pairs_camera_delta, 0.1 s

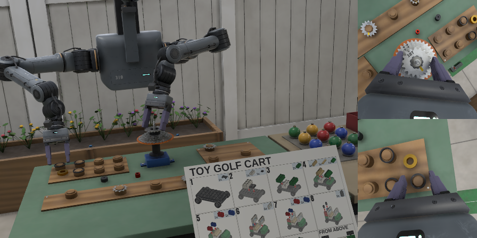R -467 163 1499, 16 96 -21, -97 12 -19, 59. L -96 27 1473, -20 97 -14, -84 -10 53, 73. Base. Camera 581, -6 -96 -28

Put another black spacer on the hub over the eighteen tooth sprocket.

R: position x=+1 y=+5 z=+2 rotation rx=+0.0 ry=+0.0 rz=-0.1 grip=-40 | L: position x=-1 y=+1 z=-2 grip=-10 | base forward=+0 left=+0 turn_left=+0.0
